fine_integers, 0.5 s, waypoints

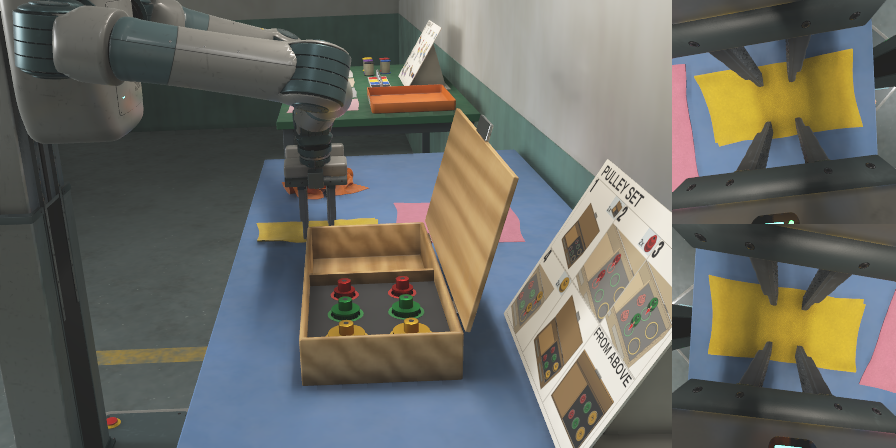R 481 58 816, 0 14 -99, 100 0 0, 44. L 478 148 816, 0 -14 -99, -100 0 0, 43. Base. Camera 519 -1494 1379, 0 94 -33, 100 -1 -4
48055,5788,81560,-21451,-21534,-1489,4360,47777,14840,81597,21540,-21506,1508,4267,0,0,0

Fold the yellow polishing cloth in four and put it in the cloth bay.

48071,5816,81199,-21403,-21479,-1481,2688,47780,14816,81308,21534,-21506,1511,2621,6,-6,2
